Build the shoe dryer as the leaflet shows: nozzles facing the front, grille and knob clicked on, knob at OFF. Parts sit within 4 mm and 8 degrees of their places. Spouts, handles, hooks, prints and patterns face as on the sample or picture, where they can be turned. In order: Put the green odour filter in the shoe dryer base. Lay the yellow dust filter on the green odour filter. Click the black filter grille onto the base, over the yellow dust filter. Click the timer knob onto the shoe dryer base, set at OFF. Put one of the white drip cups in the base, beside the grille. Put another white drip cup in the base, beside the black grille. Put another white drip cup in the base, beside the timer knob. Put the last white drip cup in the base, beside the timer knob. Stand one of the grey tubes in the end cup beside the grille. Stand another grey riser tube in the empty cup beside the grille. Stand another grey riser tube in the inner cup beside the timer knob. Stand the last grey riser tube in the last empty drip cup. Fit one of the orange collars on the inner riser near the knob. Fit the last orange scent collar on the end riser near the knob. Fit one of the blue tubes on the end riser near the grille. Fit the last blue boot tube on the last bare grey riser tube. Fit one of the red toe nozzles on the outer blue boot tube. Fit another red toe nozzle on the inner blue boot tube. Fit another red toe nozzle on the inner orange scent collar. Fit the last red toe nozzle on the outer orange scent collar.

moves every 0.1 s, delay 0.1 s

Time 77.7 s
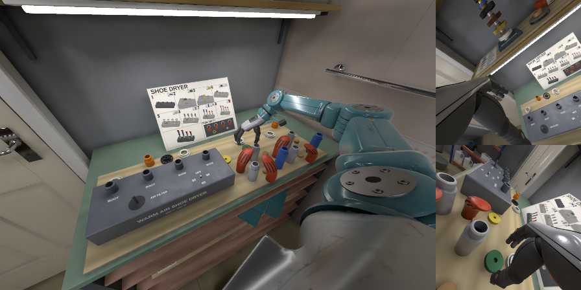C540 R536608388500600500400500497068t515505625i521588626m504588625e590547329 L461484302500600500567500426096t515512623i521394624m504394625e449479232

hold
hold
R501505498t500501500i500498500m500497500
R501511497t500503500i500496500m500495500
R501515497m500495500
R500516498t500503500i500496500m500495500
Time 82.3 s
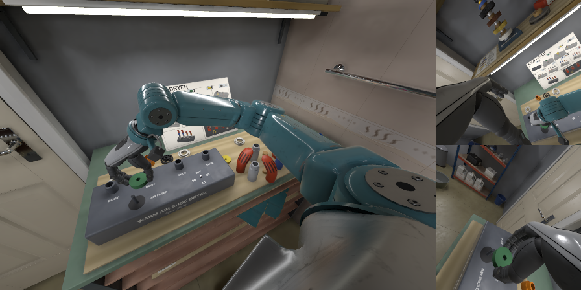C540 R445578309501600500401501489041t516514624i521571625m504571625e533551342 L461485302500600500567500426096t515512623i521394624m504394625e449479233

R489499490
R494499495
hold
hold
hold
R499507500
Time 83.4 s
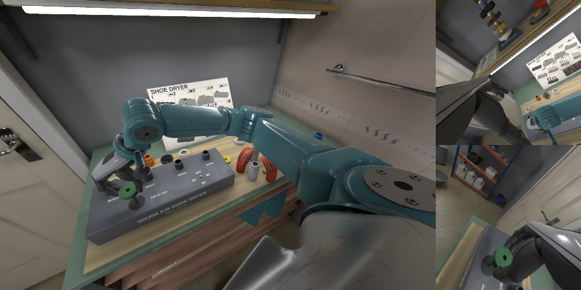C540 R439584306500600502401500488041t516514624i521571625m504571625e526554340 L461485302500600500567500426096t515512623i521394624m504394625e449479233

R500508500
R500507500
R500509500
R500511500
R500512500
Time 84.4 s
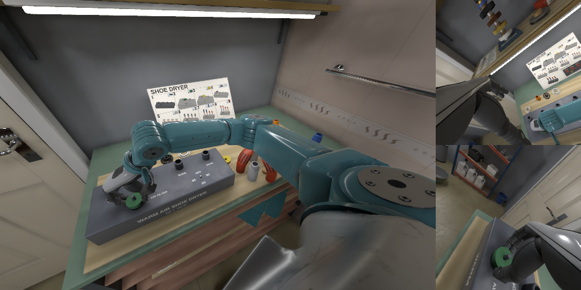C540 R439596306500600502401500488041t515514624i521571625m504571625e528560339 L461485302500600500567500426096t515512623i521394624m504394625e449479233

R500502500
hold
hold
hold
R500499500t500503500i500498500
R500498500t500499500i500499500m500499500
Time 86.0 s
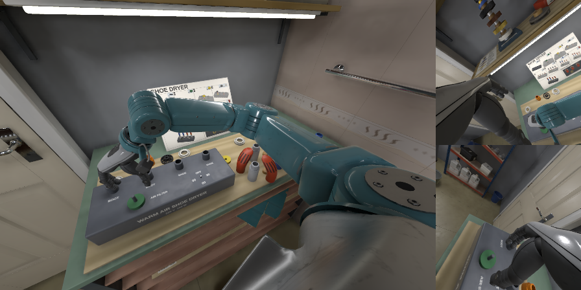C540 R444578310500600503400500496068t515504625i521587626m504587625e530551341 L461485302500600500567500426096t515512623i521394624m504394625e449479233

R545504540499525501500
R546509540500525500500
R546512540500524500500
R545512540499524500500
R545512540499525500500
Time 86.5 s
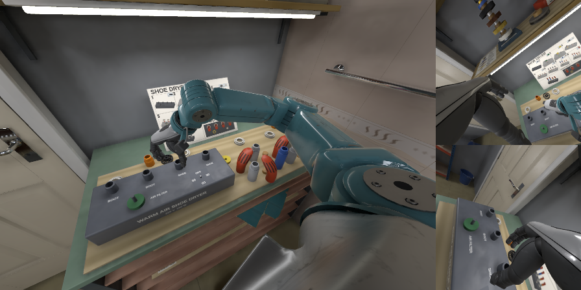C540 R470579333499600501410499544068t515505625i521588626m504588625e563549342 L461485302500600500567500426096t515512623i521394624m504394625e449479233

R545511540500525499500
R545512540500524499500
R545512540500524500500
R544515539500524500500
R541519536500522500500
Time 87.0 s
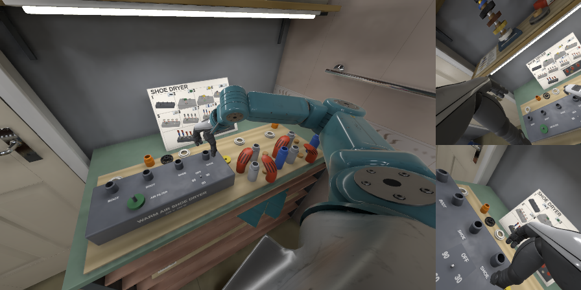C540 R492585352499600500435499576068t515505625i521588626m504588625e581547335 L461485302500600500567500426096t515512623i521394624m504394625e449479233

R534525529500518499500
R525530522500514499500
R515531514500509500500
R508528507500504500500
R504521503
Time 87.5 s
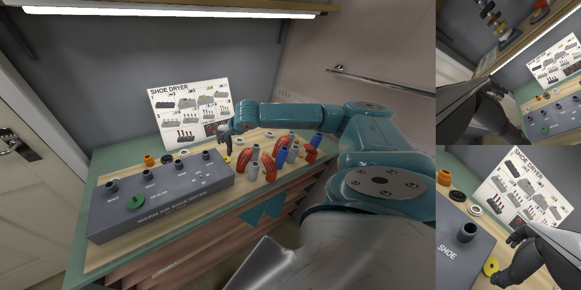C540 R508599366500600500461500592068t515505625i521588626m504588625e590546330 L461485302500600500567500426096t515512623i521394624m504394625e449479233

R501514500
R500507500
hold
hold
hold
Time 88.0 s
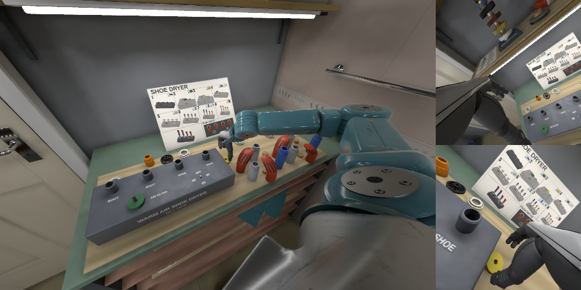C540 R509605367500600500462500593068t515505625i521588626m504588625e590548330 L461485302500600500567500426096t515512623i521394624m504394625e449479233

R500507500t500504500i500496500m500495500
R500514500500501500500
R500519500t500504500i500496500m500495500
R499519499t500504500i500495500m500495500
R500516499t500504500m500495500
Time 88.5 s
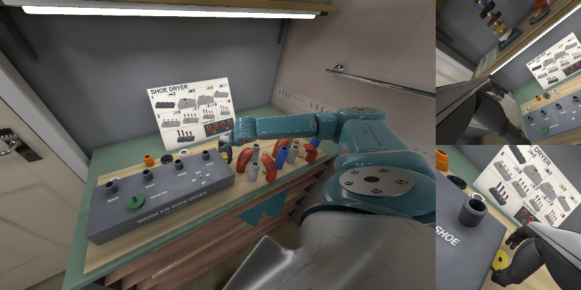C540 R509612367500600500463500593060t515509625i521584626m504583625e589549330 L461485302500600500567500426096t515512623i521394624m504394625e449479233

R500510500t500504500i500495500m500495500
R500505500t500504500i500495500m500495500e500498501
Rt500504500i500495500m500495500
Rt500504500i500495500m500495500
R500500500t500504500i500495500m500495500
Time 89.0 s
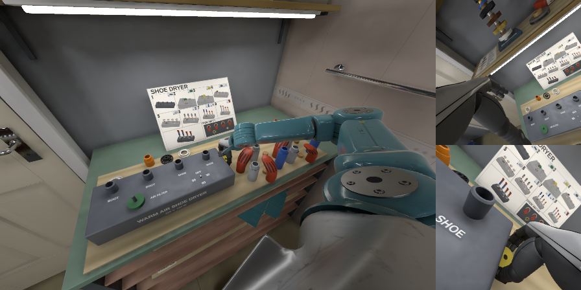C540 R509615367500600500463500593046t515515625i521576626m504575625e589550330 L461484302500600500567500426096t515512623i521394624m504394625e449479233

Rt500504500i500494500m500495500
Rt500500499i500494500m500499500
Rt500502500i500499500
Rt500507499i500498499m500499499
hold
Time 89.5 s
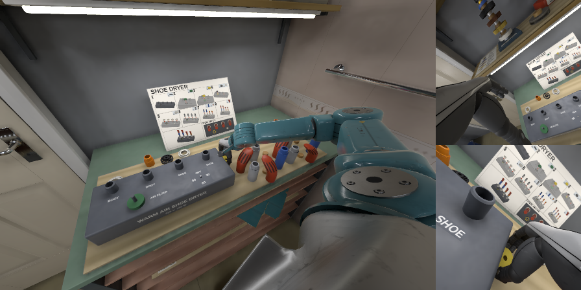C540 R509615367500600500463500593042t515516624i521572626m504573625e589550330 L461484302500600500567500426096t515512623i521394624m504394625e449479233

Rm500498499
Rt500505500i500497500
Ri500496500m500497500
R500499500t500506500
R500492500t501507499
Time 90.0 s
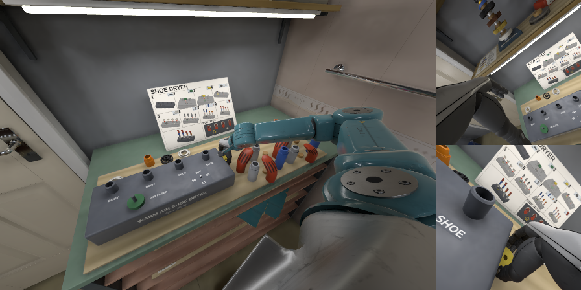C540 R509615367500600500463500593041t515516625i521572626m504572625e589550330 L461484302500600500567500426096t515512623i521394624m504394625e449479233

R500482500
R500470500
R500461500
R500451500
R498443499500498500500
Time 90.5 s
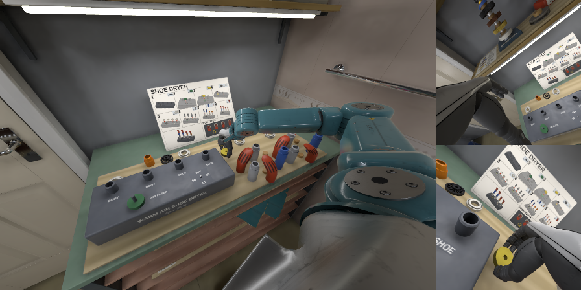C540 R509601367500600500463500593040t516517624i522572626m504573626e590547330 L461484302500600500567500426096t515512623i521394624m504394625e449479233

R490443492500494500500i499496499
R480449483500490500500
R469464472500483500500
R459481464500478500500e472502516
R455494460500476500500e469504516
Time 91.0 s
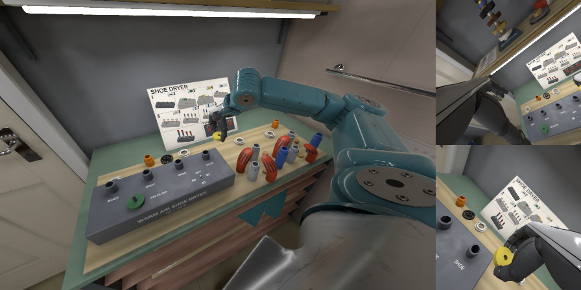C540 R496575356500600500442499581040t516517624i521572626m504572626e582544335 L461484302500600500567500426096t515512623i521394624m504394625e449479233

R453500459500475500500e464506516
R453502459499474500500
R453503459499474500500
R453502459500475500500
R454502459500475500500
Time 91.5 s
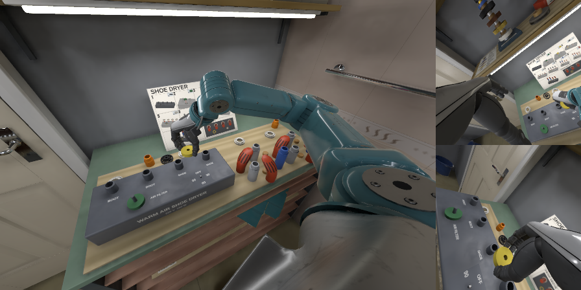C540 R471576333500600500411500545040t516517624i521572626m504572626e560548342 L461484302500600500567500426096t515512623i521394624m504394625e449479232

R454502459499475501500e453505504
R455503460499476501500e453503501
R459502464500478501500
R464502468500480500500
R471501474500484501500
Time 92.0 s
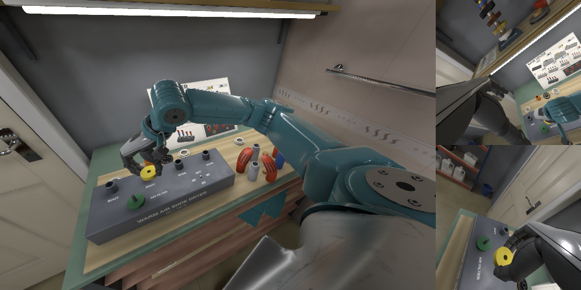C540 R450577314500600500400500507040t516517624i521572626m504572626e539550343 L461485302500600500567500426096t515512623i521394624m504394625e449479233

R477501479500487501500t499506499m500497499
R484501485500491500500
R489501491500494500500
R495500496
R499500499
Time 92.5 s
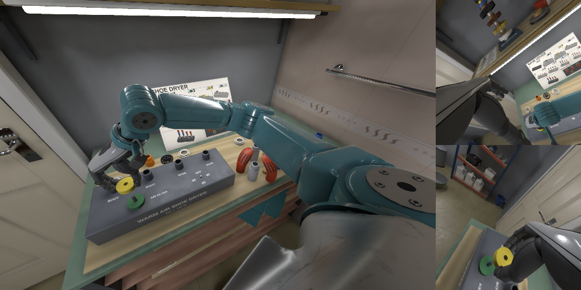C540 R440577306500600500401500488041t515517624i521572625m504572625e525551340 L461485302500600500567500426096t515512623i521394624m504394625e449479233

hold
R500500500
R500501500
R500507499
R500513498501500500500
R500517499
R500518499501500501500
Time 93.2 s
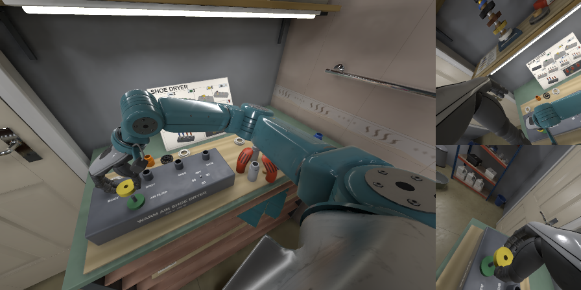C540 R440580305500600501401500488041t515517624i521572625m504572625e526552340 L461485302500600500567500426096t515512623i521394624m504394625e449479233

R500515499
R500510500
R500508500
R500507500
R500508500
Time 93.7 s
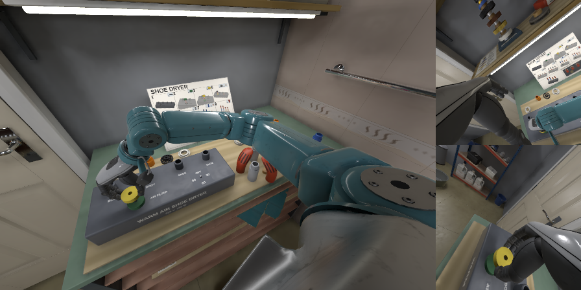C540 R440587305499600502401500488041t515517624i521572625m504572625e527557339 L461485302500600500567500426096t515512623i521394624m504394625e449479233

R500511500
R500512500
R500511500t501507499i500496499
R500508500
R500505500
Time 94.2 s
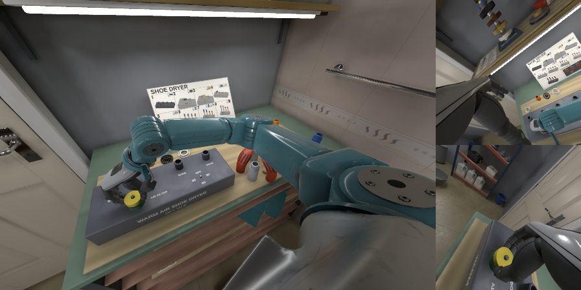C540 R440593305499600502401500488040t514517624i521572625m504572625e528559339 L461485302500600500567500426096t515512623i521394624m504394625e449479233

hold
hold
hold
R500499500t501503500i500498500m500499500
R500498500t499500500i500500501m500499500
R500498500t500499500i500501500m500501500
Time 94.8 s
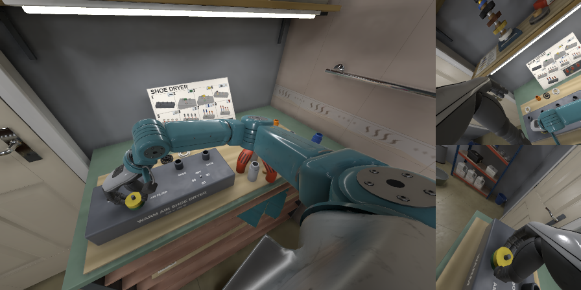C540 R440594305499600502401500488041t515516624i521572625m504572625e528560339 L461485302500600500567500426096t515512623i521394624m504394625e449479233

R500498500t500498500i500502500m500502500
R500493500t500498500i500502499m500503500
R500485500t500497500i500503500m500503500
R500474500t500492500i500510500m500510500e496483503
R500465503t500488500i500515500m500515500
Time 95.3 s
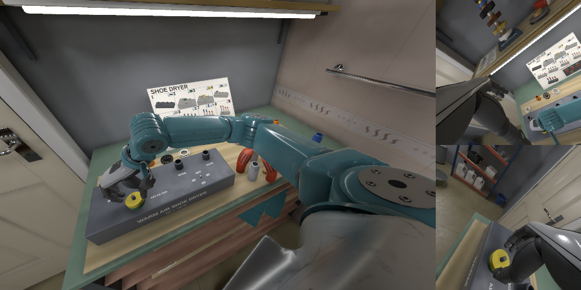C540 R440587305499600502401499488050t514512624i521577626m504577626e527556340 L461485302500600500567500426096t515512623i521394624m504394625e449479233

R501461513500503499500t501484500i500519500m500518500
R501463525500506500500t501489500m500514500
R501483538499509500500
R501505547499511500500t500499500
R501520550500512500500i500501500
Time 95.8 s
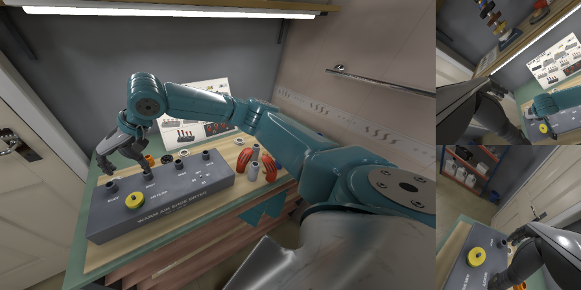C540 R440574318500600501400500498084t515497624i521595626m503596626e528549341 L461485302500600500567500426096t515512623i521394624m504394625e449479233

R501525549500512500500
R501526548500512500500
R501526548500512500500
R502526548500512500500
R502526547500511500500
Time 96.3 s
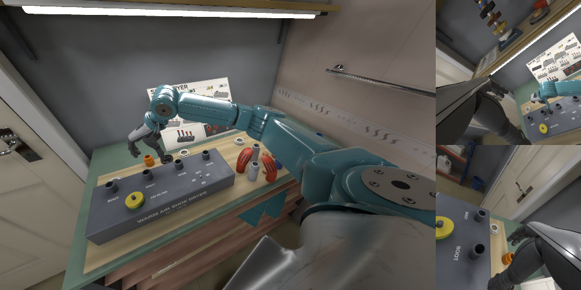C540 R441589347500600500403500523084t515497624i521596626m503596626e535555342 L461485302500600500567500426096t515512623i521394624m504394625e449479233

R501526544500510501500e501505499
R500526540501510501500
R501524532501508500500
R501521523500505500500
R500516514500503500500
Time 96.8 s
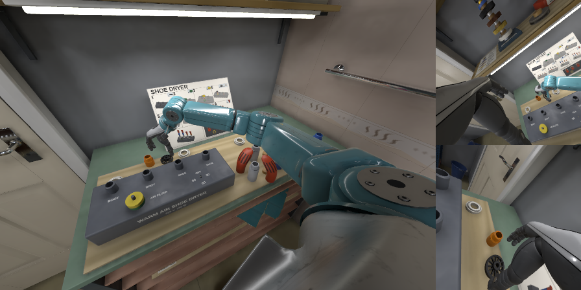C540 R442602366500600499407500538084t515497624i521596626m503597626e534559340 L461485302500600500567500426096t515512623i521394624m504394625e449479233

R500512506501502500500
R500507502
hold
hold
hold
R500506500t500505500i500496500m501496500
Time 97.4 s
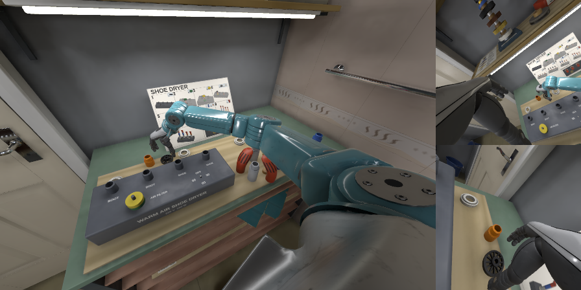C540 R442606368500600500408500539084t515497624i521596626m503597626e534560340 L461485302500600500567500426096t515512623i521394624m504394625e449479233

R500514500
R500519500t500505500i500496500m500496500
R500520500t500505500i500496500m500496500
R500516500i500496500m500496500
R500511500t500501500i500501500m500500499
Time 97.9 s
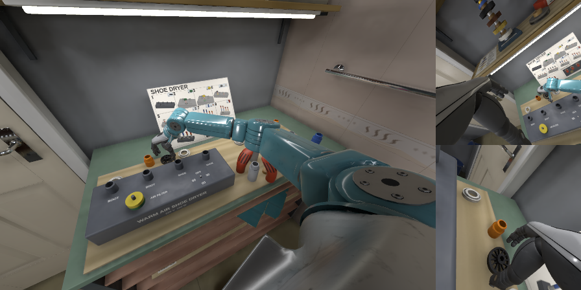C540 R442614368500600500408500539072t515504624i521591626m504591626e533564339 L461485302500600500567500426096t515512623i521394624m504394625e449479233

R500505500t500505500i500498500m500499499
Rt500501500m500498500
Rt500502500i500498500m500498500
Rt500505500i500496500m500497500
Rt500502500i500498500
Rt500504500i500496500m500495500
R500501500t500504500i500496500m500495500
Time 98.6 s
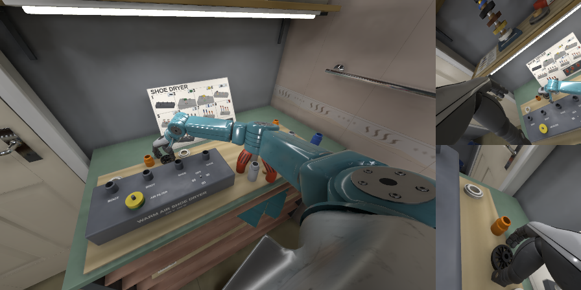C540 R442616368500600500408500539062t515510625i521586626m504587625e533565339 L461485302500600500567500426096t515512623i521394624m504394625e449479233

Ri500496500m500495500
Rt500504500i500496500m500495500
Rt500504500i500495500m500495500
Rm500495500
Rt500499500i500495500m500500501
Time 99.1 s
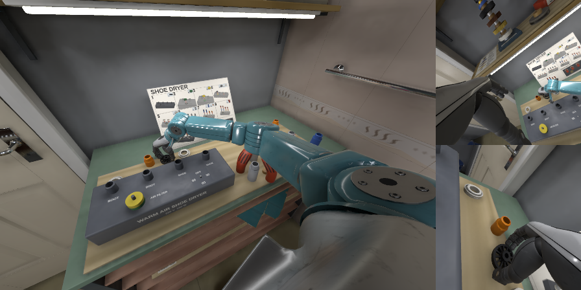C540 R442616368500600500408500539054t515512625i521582626m504580625e533565339 L461485302500600500567500426096t515512623i521394624m504394625e449479233

Ri500495500m500501500
Ri500495500
Rt500503500i500499500m500499500
Rt500508499i500497499m500497499
hold
Ri500496500m500497500
Ri500496500
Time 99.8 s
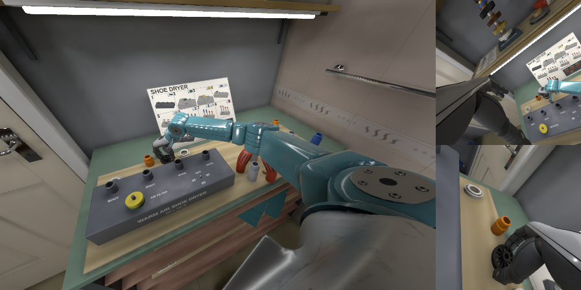C540 R442616368500600500408500539052t515513624i521579625m504579625e533565339 L461485302500600500567500426096t515512623i521394624m504394625e449479233

hold
hold
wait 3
R500492500
R500481500
R500466500
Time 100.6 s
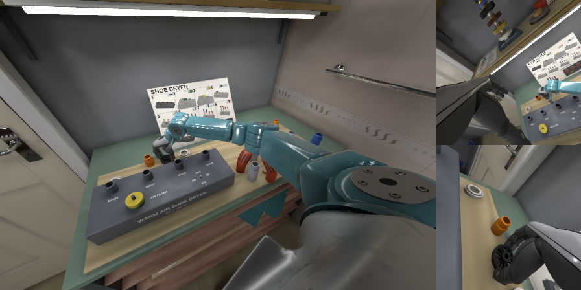C540 R442614368500600500408500539051t515513624i521579625m504579626e534563339 L461485302500600500567500426096t515512623i521394624m504394625e449479232

R500456497
R499452487500498500500e503479506
R499453476499496500500e503478506
R499462464499495500500
R499472455500494500500
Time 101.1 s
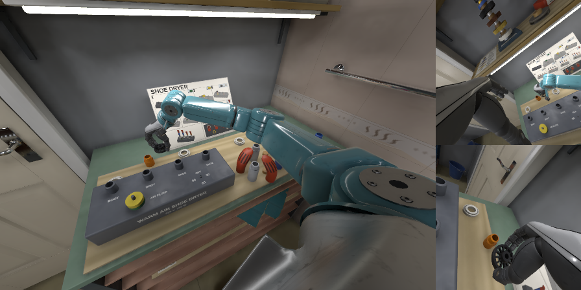C540 R441593362500600500407500537051t515513624i521579625m504579626e535555342 L461485302500600500567500426096t515512623i521394624m504394625e449479233

R498482448500493500500
R498488446500492500500
R498491444499492499500
R498491445499492499500
R498491447499492500500
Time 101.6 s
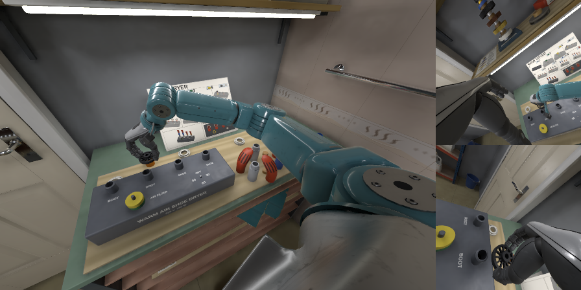C540 R441582332500600500403500523051t515513624i521579625m504579626e532552342 L461484302500600500567500426096t515512623i521394624m504394625e449479233

R498491450500493500500
R499492457500494500500e485494497
R499494465499495500500
R499496475499496500500
R500498484
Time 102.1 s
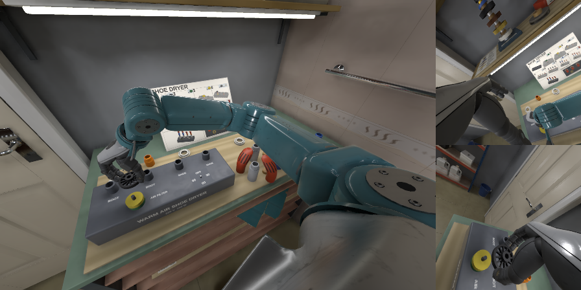C540 R440578309499600500401499512051t515513624i521579625m504579626e525551340 L461485302500600500567500426096t515512623i521394624m504394625e449479233

R500499492
hold
Rt501506500m500497499
hold
R500501500500499500500
